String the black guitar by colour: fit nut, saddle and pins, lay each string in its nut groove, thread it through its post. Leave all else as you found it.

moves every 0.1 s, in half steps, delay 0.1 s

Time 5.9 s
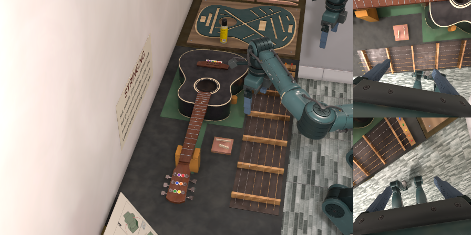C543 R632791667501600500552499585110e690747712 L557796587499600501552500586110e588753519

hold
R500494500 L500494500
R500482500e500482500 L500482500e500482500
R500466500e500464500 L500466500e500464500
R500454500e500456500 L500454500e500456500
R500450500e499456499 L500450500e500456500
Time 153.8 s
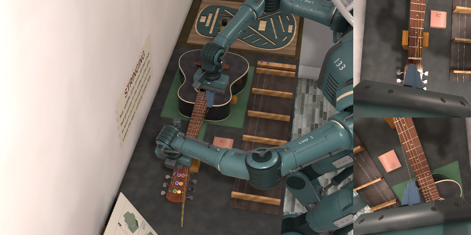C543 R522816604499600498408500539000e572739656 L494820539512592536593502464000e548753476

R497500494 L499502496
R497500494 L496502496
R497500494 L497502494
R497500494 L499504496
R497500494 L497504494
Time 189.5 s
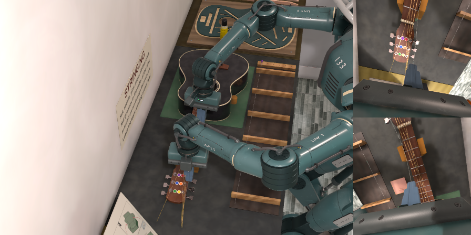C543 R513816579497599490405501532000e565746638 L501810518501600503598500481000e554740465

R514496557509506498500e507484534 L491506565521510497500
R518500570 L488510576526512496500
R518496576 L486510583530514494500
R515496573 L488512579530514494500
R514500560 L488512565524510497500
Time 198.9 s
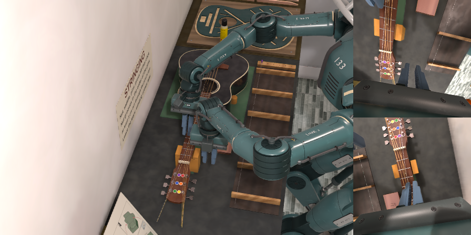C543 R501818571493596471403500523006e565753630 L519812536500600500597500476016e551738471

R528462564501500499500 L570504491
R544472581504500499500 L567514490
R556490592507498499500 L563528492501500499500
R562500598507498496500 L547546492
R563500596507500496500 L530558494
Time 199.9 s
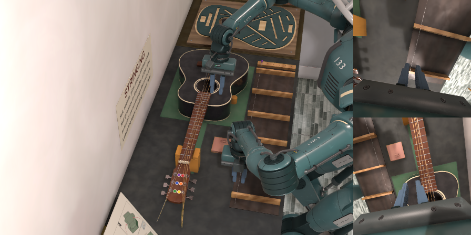C543 R529811618495598481403499523020e585743675 L540832533500600500597500477016e554746464

R562502598507500496500e575488559 L500504500
R560500596509500498500
R561502594509500498500
R562502595507500496500
R563502596507498496500
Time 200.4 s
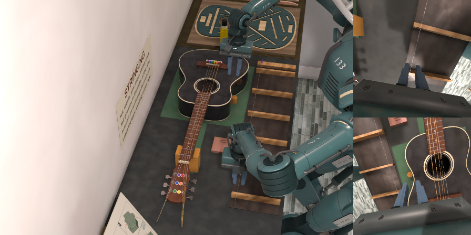C543 R546811644497599488403499523020e606741691 L540833532500600500597500477016e554747465

R562500595507498499500
R562500595507500499500
R560500596509500498500
R560502596509500498500
R560504596507500499500
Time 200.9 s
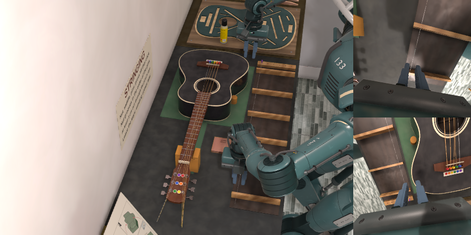C543 R564811670498600495402500522020e631743699 L540833533500600500597500477016e554747465

R561510594506500497500
R554534583506500497500
R545560570506500497500
R530578548
R516582526
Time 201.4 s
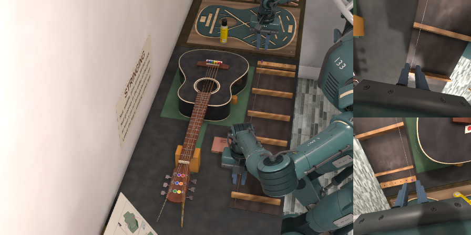C543 R578821692500600499402500522020e650746700 L540833532500600500597500477016e554747465

R506566513
R503542506501502501500
R500518503
R500504500
hold
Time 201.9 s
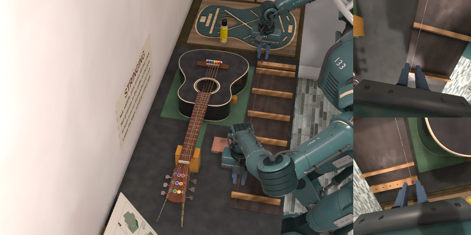C543 R580833695500600500403500523020e648748700 L540833532500600500597500477016e554747465

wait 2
R500510500500500500496 L500508500
R500518500 L499518501500498500500
R499522499 L499520501
R500520500 L499518499500500500496
R500514500 L500514500
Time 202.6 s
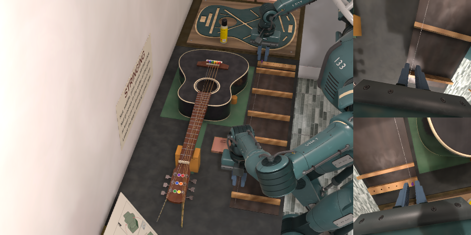C543 R580836695500600500403500523016e647748700 L540836533500600500598500478016e554749466

R500508500 L500508500
R500504500
hold
R500500500500500500484 L500500500500500500488
hold
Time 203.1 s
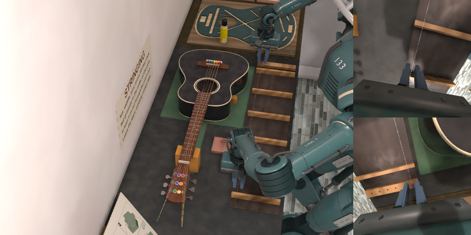C543 R580838695500600500403500523016e646748700 L540838533500600500598500478012e554750466

hold
hold
hold
hold
R500488500 L500488500
R500476500 L500476500
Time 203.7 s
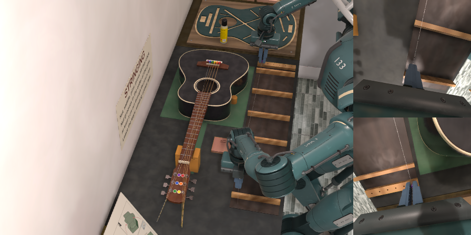C543 R580838695500600500403500523005e646748700 L540838533500600500598500478000e554750466

R499464499 L501464499
R497456500 L504456499
R496444498 L507440496
R492432497 L510424493
R485422495 L508410488e522456474
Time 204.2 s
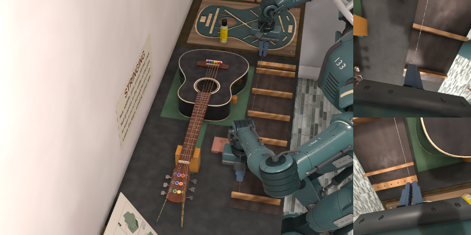C543 R579828695500600500403500523005e649747700 L541827532500600500598500478000e556745463

R474418489 L501408483
R449434479 L477424475497498500500
R424458469e422482503 L452448468494496500500e512490492
R407480466e404478498 L434472463494494500500e509488492
R401494466e397482491 L427488461496494501500
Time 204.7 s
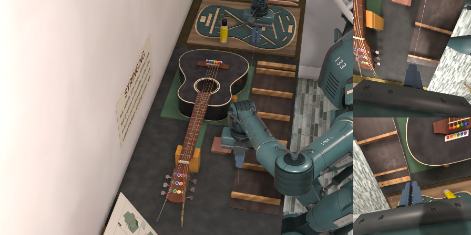C543 R568810690500600500403500523005e641744700 L537805526500600498598500479000e561737457

R404502463e395490482 L423492459496496501500
R403502461 L421494461496496501500
R401500463 L421494461496494501500
R403500464 L424494461496494501500
R411504467 L431498466496496501500
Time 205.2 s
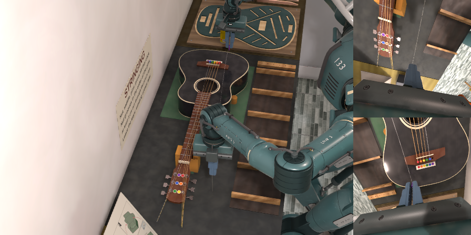C543 R541809680500600500403500523005e613741694 L516803515500600495599499484000e561736458

R424508469 L441502470496496501500
R444516478 L456512478
R467526487 L472524487
R486530496 L487528495499500501500
R496526501 L497526500
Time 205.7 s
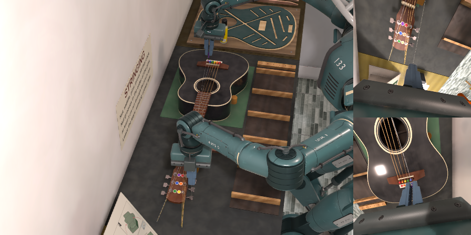C543 R523813673500600500403500523005e595743685 L502805508500600492599499487000e557737462

R499516501 L500516500
hold
hold
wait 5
R501502501 L501500501
R501506501
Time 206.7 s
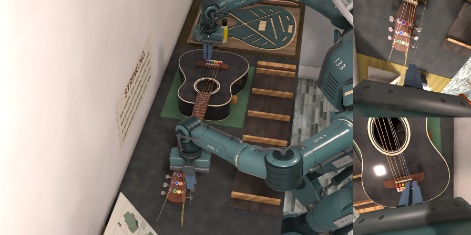C543 R522817674500600500403500523005e595745684 L502809508499600492599500487000e556739462

R500510500
R500512500
R500512500
R500510500
R500510500
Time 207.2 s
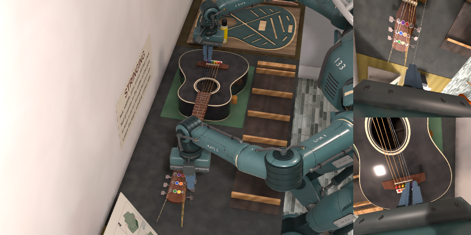C543 R522819674500600500403500523005e594746684 L502809508499600492599500487000e556739462

R500514500
R500518500
R500520500
R500520500
R500516500 L499500501
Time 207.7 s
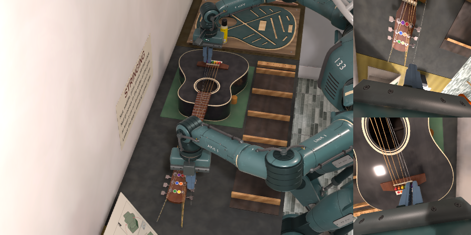C543 R522821674500600500403500523005e594747684 L502809508499600492599500487000e556739462

Le500494500
R500516500
hold
hold
hold
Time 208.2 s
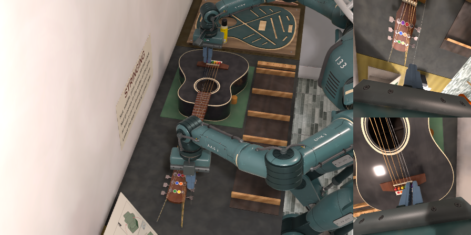C543 R522821674500600500403500523005e594747684 L502808508499600492599500487000e556738463

hold
L497500503
hold
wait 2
R500508500
R500502500500500500510
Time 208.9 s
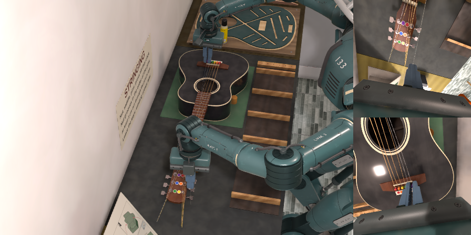C543 R522821674500600500403500523005e594747684 L502808509499600492599500487000e556738463

R500500500500500500508
hold
hold
R500498500
R499486499
R499474499
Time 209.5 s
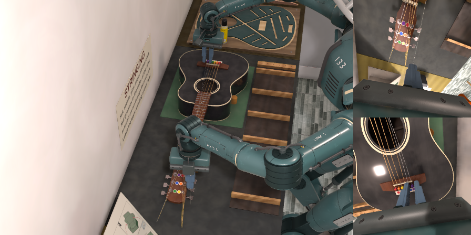C543 R522821674500600500403500523013e594746684 L501809509499600492599500487000e556738463

R497478500
R496492501
R489500502
R486502502
R490508501
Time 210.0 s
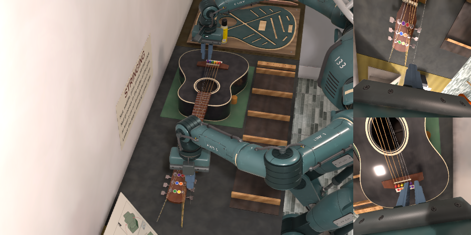C543 R521817674500600500403500523013e593745683 L501809509499600492599500487000e556738463

R497514503 L500500497
R500518503
R500518500
R499516499 L499500499
R501522499
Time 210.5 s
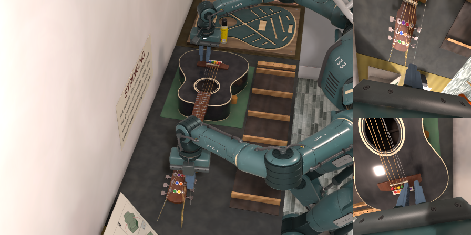C543 R520820674500600500403500523014e592746682 L501808508499600492599500487000e556738463

R501530499 L499502499
R503536500499500499500
R503542500
R503546500
hold
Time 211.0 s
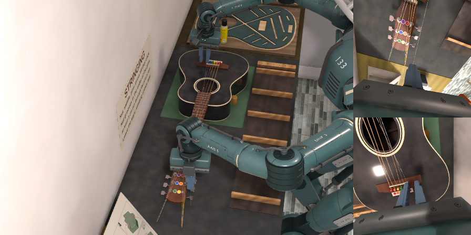C543 R520822674500600500403499523014e591747681 L502808508499600492599500487000e556738462

hold
hold
hold
L494502503
hold
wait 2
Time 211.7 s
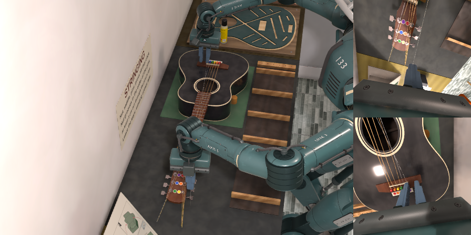C543 R520822674500600501403500523014e591748681 L502808508499600492599500487000e556738463

R501528499
R501514499 L496502501
R500484492
R497456479
R493452444494500503500
R492472410489498502500
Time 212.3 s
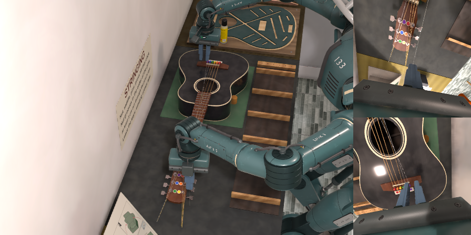C543 R519816671500600500403500523013e592745682 L501809508499600492599500487000e556738462

R491492395486496502500
R490498393487496504500e478496479 Le500502500
R491498392489496502500
R488496392489496502500
R490500393487498501500
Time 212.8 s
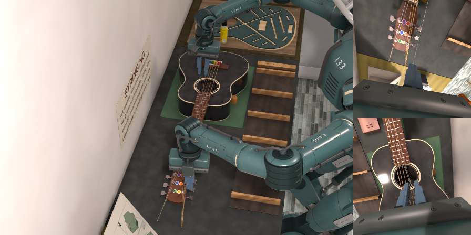C543 R516813642498599488402500520013e586744677 L501809508499600492599500487000e556738463

R490500393487498501500
R490498393487496504500
R491498392487496504500
R491500392489498502500
R490500393489498502500
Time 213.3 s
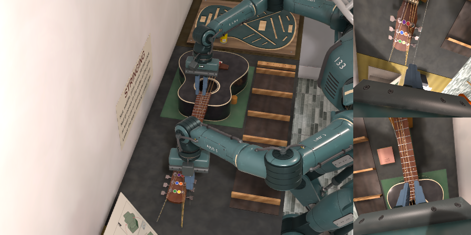C543 R514813613496597477401500517013e578746667 L501809508499600492599500487000e556738463

R488498395487496501500
R488498395486496502500
R490498393487496504500
R491498395489498502500
R491498403489498502500
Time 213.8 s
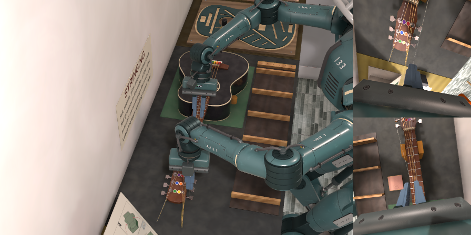C543 R510812583495594466401500514013e570749652 L501809508499600492599500487000e556738463

R493500418491498502500
R494498440494498503500
R496498463496498501500
R498500483
hold
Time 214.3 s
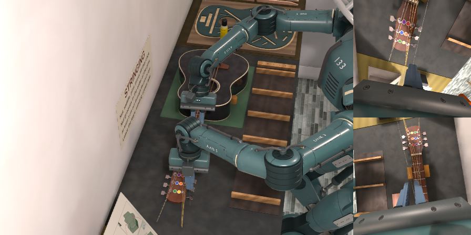C543 R509812566495591460401500512013e566752639 L501809508499600492599500487000e556738463

hold
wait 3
L503500497
hold
hold
L500500500
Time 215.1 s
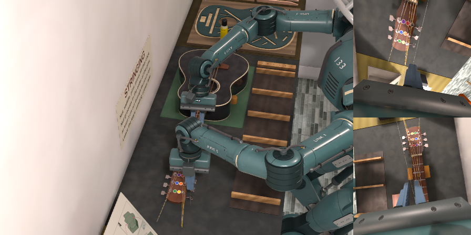C543 R509812566495591460401500512013e566752639 L501809508499600492599500487000e557738462

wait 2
R501510501
R503520500
R501518499
R500508500
R500502500
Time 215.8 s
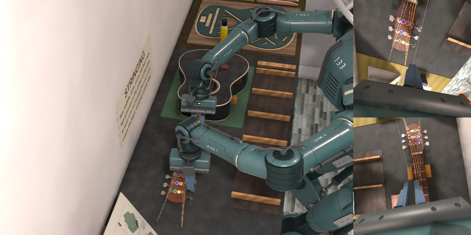C543 R509815566495591460401500512013e566753639 L501809508499600492599500487000e557738462

R500502500500500500487
hold
R500500500
hold
hold
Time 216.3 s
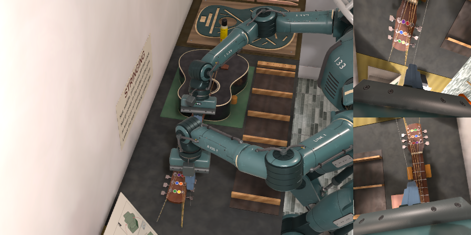C543 R509816566495591460401500512000e566754639 L501809508499600492599500487000e556738462

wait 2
R501500504503502500500 L500500503
R501500510507504499500 L499500511503502500500
R501500518516508497500 L498502521506504500500
R503500524524512494500 L497502530507506499500
R504500529527514494500 L497502535510506499500
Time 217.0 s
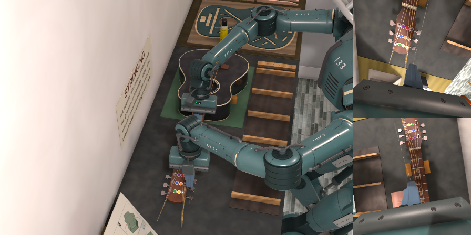C543 R509815569495595468401500517000e566752638 L501809511499600495599500485000e556739463

R505500533529514493500 L497502538511506498500e491496514
R504498534529514493500 L497502538511506498500e489498515
R504498537529514493500 L495502539511508498500
R508500547523510495500 L495506551516510499500
R510500561513506496500 L494506568520512498500
